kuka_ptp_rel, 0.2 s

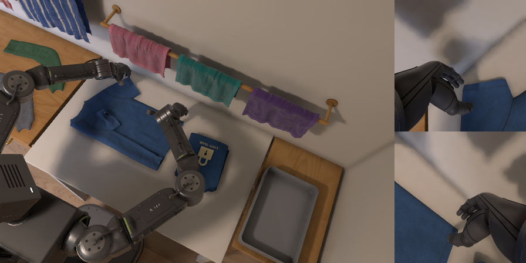R joints 86 36 -96 84 56 -60 60, 647 -155 859, 0 0 -100, 100 0 0, 40, tips 13 13 104, 18 65 105, 3 66 105, -10 65 102, -23 68 92. L joints 98 20 -120 62 80 -43 54, 707 135 861, 0 0 -100, -100 0 0, 40, tips 12 -13 105, 18 -65 105, 3 -66 105, -10 -66 102, -23 -68 92. Torso joints 640. Base. Camera 107 -426 1999, 41 12 -90, 44 -90 8

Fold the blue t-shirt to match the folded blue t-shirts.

R: PTP_REL {A1 -0.50, A2 -0.07, A3 -0.18, A4 -0.08, A5 -1.01, A6 0.50, A7 0.51}
R: GRIP(39.9)
L: PTP_REL {A1 -0.60, A2 -0.41, A3 -0.01, A4 -0.67, A5 -0.54, A6 0.65, A7 0.40}
L: GRIP(39.9)
